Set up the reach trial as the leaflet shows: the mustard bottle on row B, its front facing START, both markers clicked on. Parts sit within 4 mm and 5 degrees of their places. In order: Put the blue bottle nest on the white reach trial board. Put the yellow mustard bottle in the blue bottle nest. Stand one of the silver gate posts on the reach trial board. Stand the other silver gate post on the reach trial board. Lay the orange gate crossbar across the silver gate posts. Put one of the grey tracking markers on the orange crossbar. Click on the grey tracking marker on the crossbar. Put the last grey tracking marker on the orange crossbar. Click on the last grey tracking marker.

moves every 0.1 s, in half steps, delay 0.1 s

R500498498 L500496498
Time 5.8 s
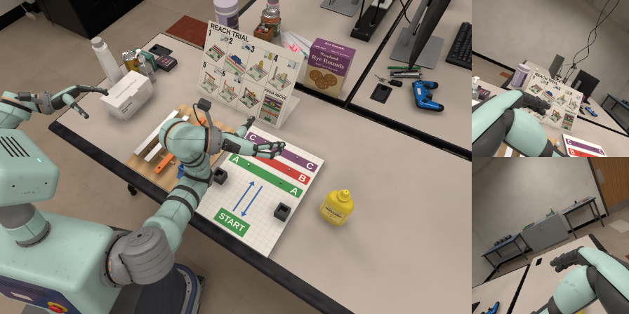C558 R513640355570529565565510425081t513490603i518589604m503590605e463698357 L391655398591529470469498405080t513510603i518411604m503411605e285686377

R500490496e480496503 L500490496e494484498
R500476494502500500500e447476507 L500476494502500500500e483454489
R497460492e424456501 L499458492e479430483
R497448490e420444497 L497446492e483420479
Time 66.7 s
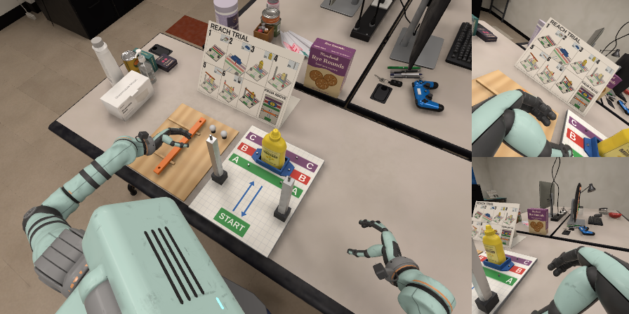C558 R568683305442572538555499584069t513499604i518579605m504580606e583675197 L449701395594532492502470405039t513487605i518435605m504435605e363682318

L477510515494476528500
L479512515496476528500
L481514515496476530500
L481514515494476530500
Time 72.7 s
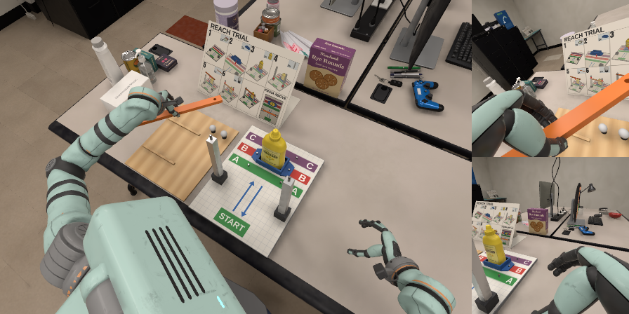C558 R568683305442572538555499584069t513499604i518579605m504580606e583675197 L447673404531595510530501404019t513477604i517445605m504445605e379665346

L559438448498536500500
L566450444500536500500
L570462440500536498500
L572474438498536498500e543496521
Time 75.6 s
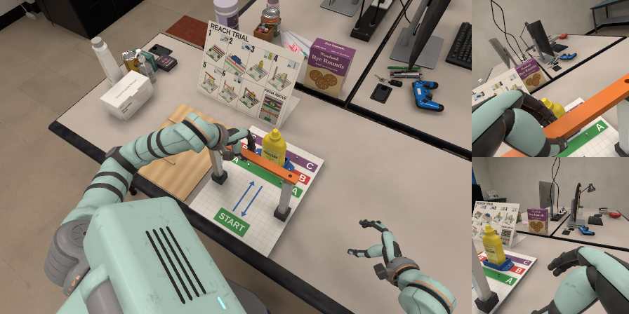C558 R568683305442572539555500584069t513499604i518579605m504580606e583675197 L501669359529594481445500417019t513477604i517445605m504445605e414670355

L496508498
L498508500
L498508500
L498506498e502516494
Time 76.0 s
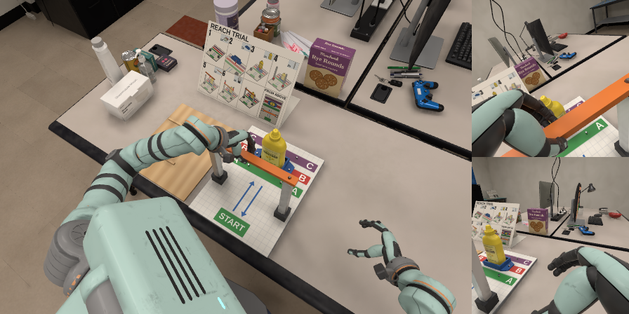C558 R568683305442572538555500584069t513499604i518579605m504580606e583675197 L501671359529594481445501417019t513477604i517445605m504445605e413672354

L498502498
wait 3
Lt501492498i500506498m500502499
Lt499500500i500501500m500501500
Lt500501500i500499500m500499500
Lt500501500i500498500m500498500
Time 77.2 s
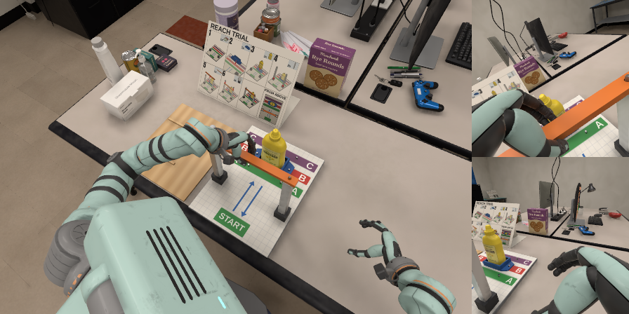C558 R568683305442572539555500584069t513499604i518579605m504580606e583675197 L501673359529594481445500417026t513480604i517441605m504441605e414674354

hold
hold
hold
hold
L496488502
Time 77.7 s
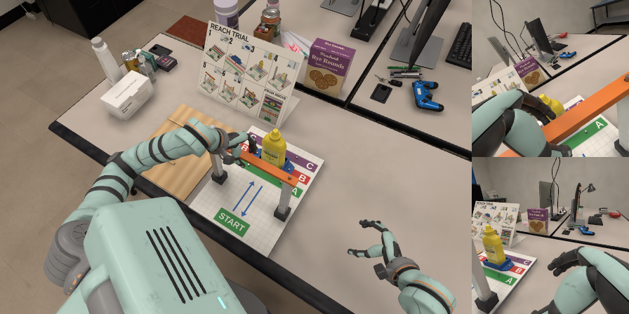C558 R568683305442572538555500584069t513499604i518579605m504580606e583675197 L501673359529594481445501417040t513487604i517434605m503435605e414674354

L490472503
L481462517502504500500
L473458540506510502500
L466468562512516505500
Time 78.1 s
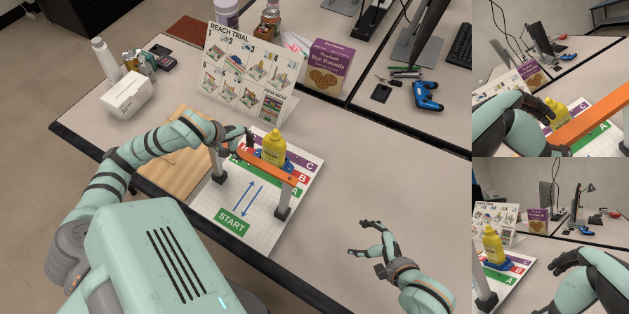C558 R568683305442572539555499584069t513499604i518579605m504580606e583675197 L499667362529594482443501418040t513487604i517434605m504435605e412670355

L463482576516522507500e486504497
L465494582519526509500
L467504584521528509500
L469510584521528509500
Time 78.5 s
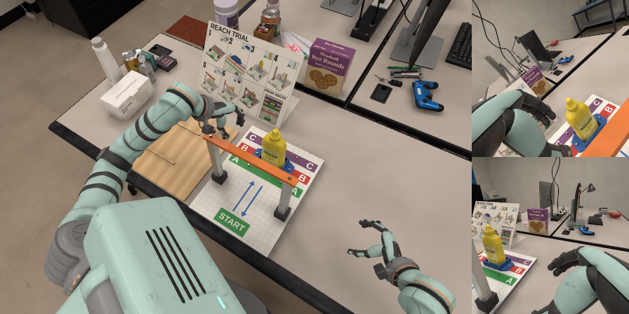C558 R568683305442572539555500584069t513499604i518579605m504580606e583675197 L491664380520597489429507430040t513487604i517434605m504435605e409669356

L469514582521528509500
L469524578521528509500e512514495
L471538572521528509500
L476552567521528511500
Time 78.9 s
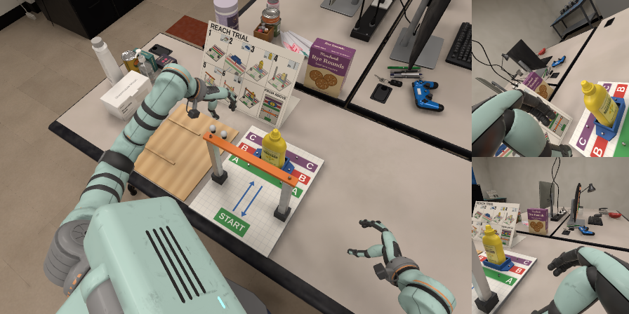C558 R568683305442572539555499584069t513499604i518579605m504580606e583675197 L484669398512599500414511450040t513487604i517434605m504435605e409671355

L480564557521528511500
L483574547521526509500
L486580537521526509500
L490584529521528509500
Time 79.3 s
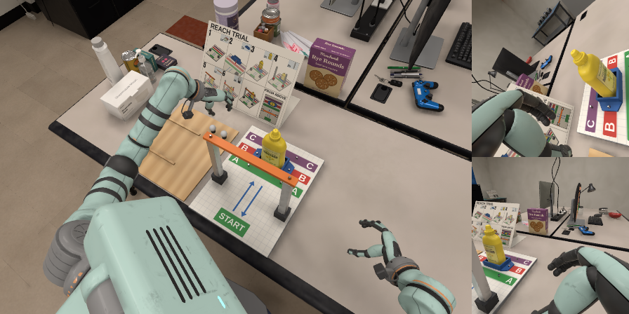C558 R568683305442572538555500584069t513499604i518579605m504580606e583675197 L480685411506599514405510471040t513487604i517434605m504435605e411675353

L493588524521528509500
L493588518521528509500
L495590512521528511500
L498584508519524509500
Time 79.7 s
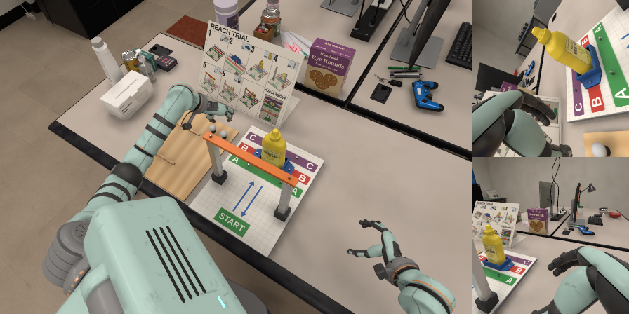C558 R568683305442572538555500584069t513499604i518579605m504580606e583675197 L478705417503596528400505494040t513487604i517434605m504435605e413682349

L498576506516520507500e517524483
L498560504512514505500
L498544504506506502500
L498526502
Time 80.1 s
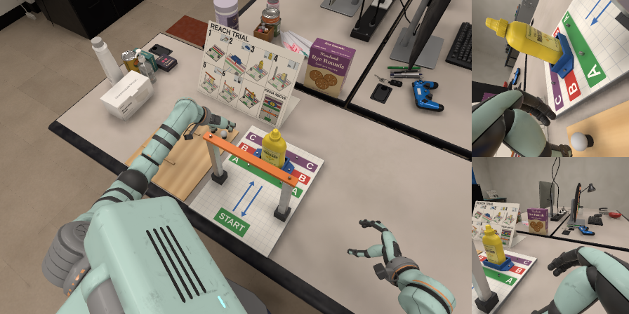C558 R568683305442572538555500584069t513499604i518579605m504580606e583675197 L478721419503593537400500507040t513487604i517434605m504435605e416686346

L498508500
hold
hold
L500504504
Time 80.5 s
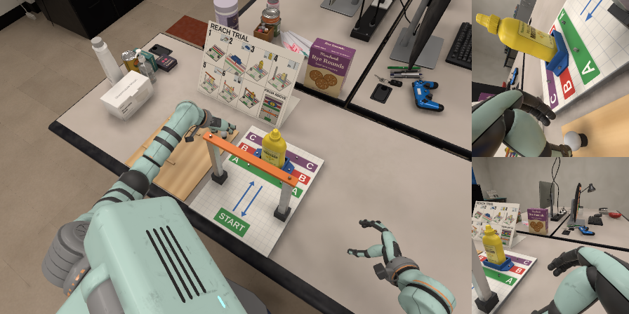C558 R568683305442572538555499584069t513499604i518579605m504580606e583675197 L478724419503593537400500508040t513487604i517434605m504435605e417687345

L499512508
L499520510
L499524512
L499522510502500500500
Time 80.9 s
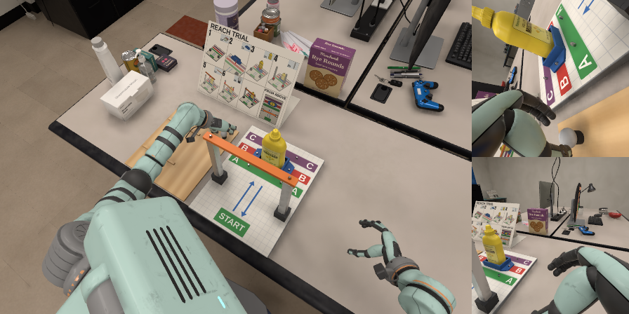C558 R568683305442572538555500584069t513499604i518579605m504580606e583675197 L478728422503593537400500508040t513487604i517434605m504435605e419686346

L498518506
L498512504
L500506502
hold
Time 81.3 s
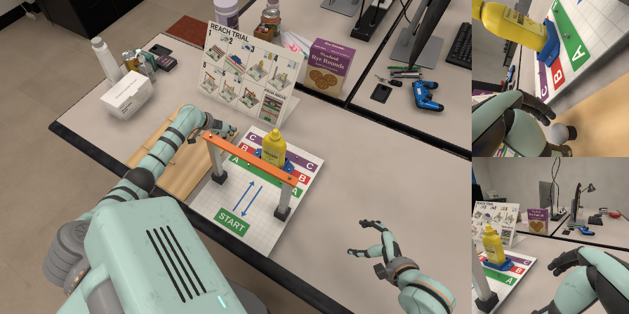C558 R568683305442572539555499584069t513499604i518579605m504580606e583675197 L478732423503593538400500508040t513487604i517434605m504435605e421685346

hold
hold
Lt500495500i500505500m500504500
hold
Lt500495500i500505500m500504500
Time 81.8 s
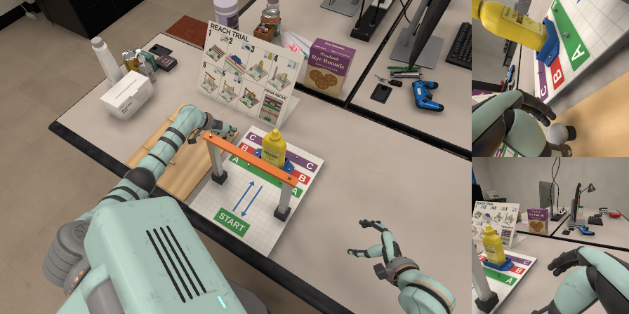C558 R568683305442572538555500584069t513499604i518579605m504580606e583675197 L478732423503593538400500508035t513485604i517436605m504437605e422685346

Lt500496500i500505500m500504500
Lt500496500i500505500m500504500
Li500505500m500504500
Lt500501500i500505500m500504500
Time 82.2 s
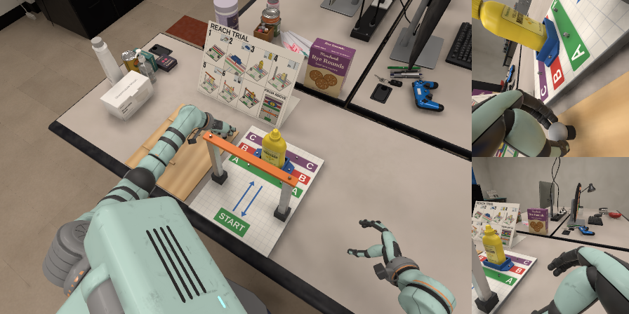C558 R568683305442572538555500584069t513499604i518579605m504580606e583675197 L478732423503593538400500508025t513480604i517443605m504442605e422685346

Li500506500m500504500
Li501500500m500504500
Lm500504500
Lm500504500
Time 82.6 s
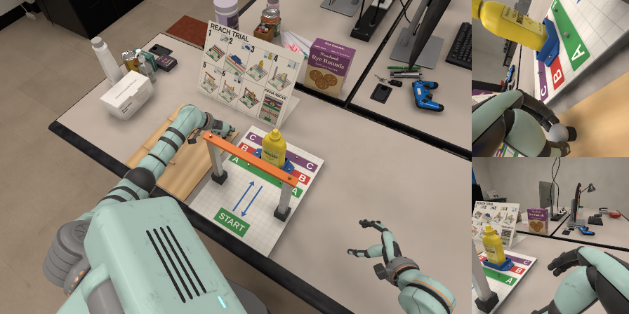C558 R568683305442572538555500584069t513499604i518579605m504580606e583675197 L478732423503593538400500508024t512482604i518445606m504446605e422685347

Li500499500m500504500
Lm500505500
Lt500494499i499504499m500500499
Lt501490498i499506498m500500499
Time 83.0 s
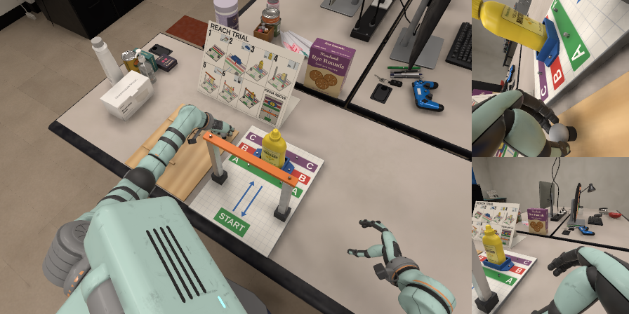C558 R568683305442572538555500584069t513499604i518579605m504580606e583675197 L478732423503593538400500508023t513483604i518444606m504450606e422685347

hold
L498490500i500506499m500503499
L498478500t500491499i500507499m500504499
L498458496500502500500t500489498i500508498
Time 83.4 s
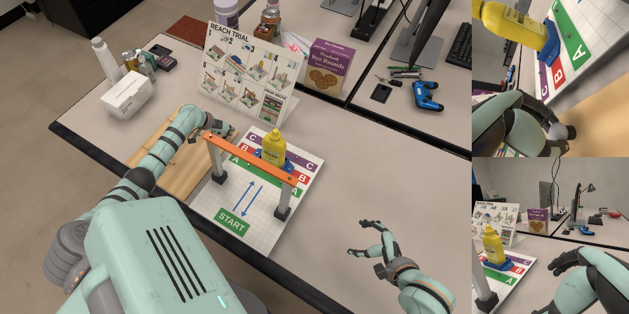C558 R568683305442572538555500584069t513499604i518579605m504580606e583675197 L478731424503593538400500507020t513480604i518446605m503449605e422685347

L500438494500504500500
L505422486500508500500t501487497i499509497m500505498
L512410475500516500500t501485496i499510497
L516408465500522500500t502483496i499511497m501506498
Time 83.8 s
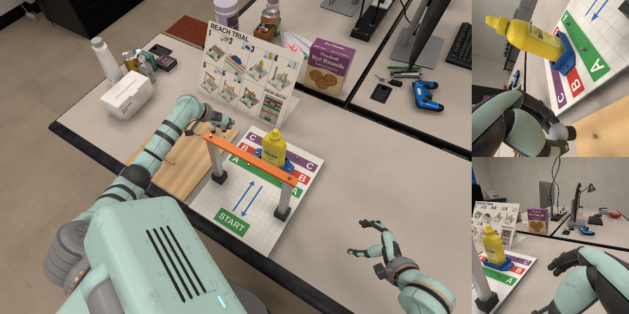C558 R568683305442572538555500584069t513499604i518579605m504580606e583675197 L480717421505592538401500513019t512480604i518447605m503450605e419684348

L523414455498524500500
L527418448498526500500
L534424442498526500500t501483495
L536430436498524498500
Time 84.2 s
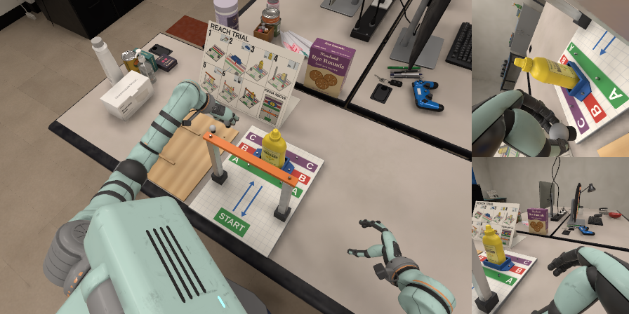C558 R568683305442572538555500584069t513499604i518579605m504580606e583675197 L486698411511592536405499531018t513479605i517447606m504450605e417680350

L536432432498524498500
L538436430498526500500
L541442428498526500500e523482509
L541444424498526500500e528484508
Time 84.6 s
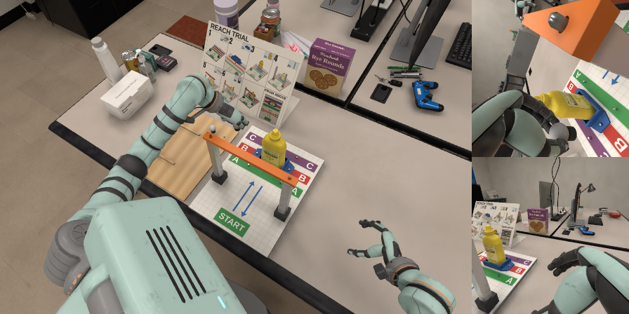C558 R568683305442572538555500584069t513499604i518579605m504580606e583675197 L495684396518592534412500548018t513479604i517446606m504450605e418676353

L543448423498526500500
L543450423498524500500
L543450423498524498500
L543452423498526498500
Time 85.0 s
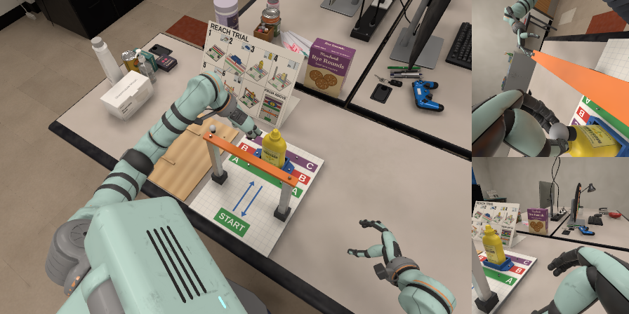C558 R568683305442572538555500584069t513499604i518579605m504580606e583675197 L505673379523593530422499563018t513479604i517446606m504450605e424671355

L545452423500524500500
L545454421500518500500
L545456421498512500500e548478499
L545458419e550480495
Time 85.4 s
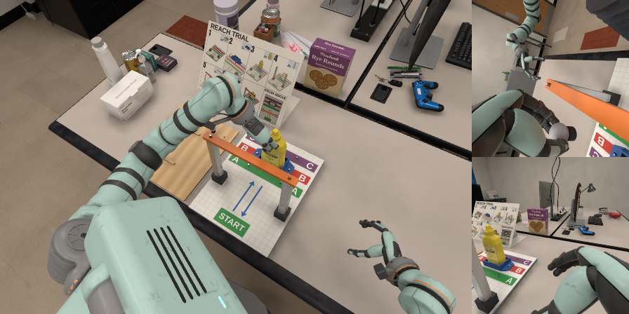C558 R568683305442572538555500584069t513499604i518579605m504580606e583675197 L515663362528593526433499574018t513479604i517446606m504450605e431665357

L545460419t500486496i500510496e548478495
L541468422t500488497i500509497m500505498e547482491
L536484432t501486497i500510497
L525502453t501487497i499508498
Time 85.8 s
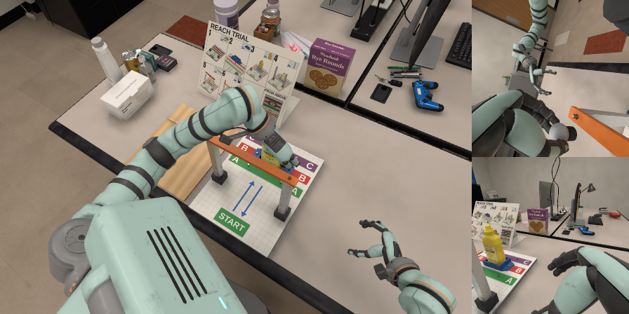C558 R568683305442572538555500584069t513499604i518579605m504580606e583675197 L526657344528593525434499575019t512480604i518447605m504450605e443660356

L509518477t501488497
L498520494
L496508498
hold
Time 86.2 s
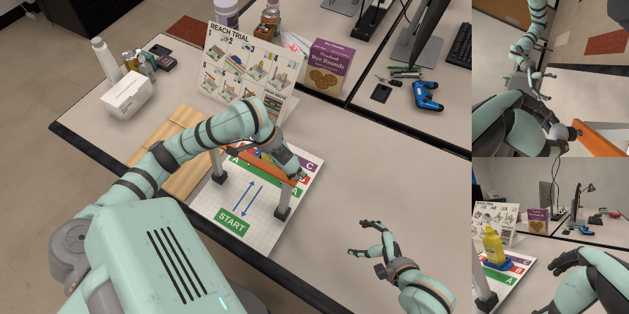C558 R568683305442572538555500584069t513499604i518579605m504580606e583675197 L528660340528593525434500575019t512480604i518447606m504450605e446662354

L498498498500500498500
hold
hold
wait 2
L494496502
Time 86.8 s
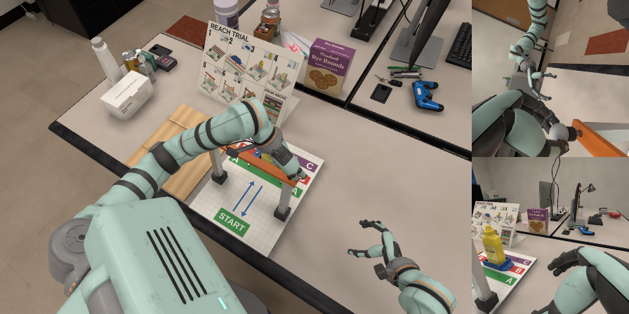C558 R568683305442572539555500584069t513499604i518579605m504580606e583675197 L529660340529593525434500575019t512480604i518447606m504450605e446663353

hold
hold
hold
L498498498498500502500
L498498498494500504500
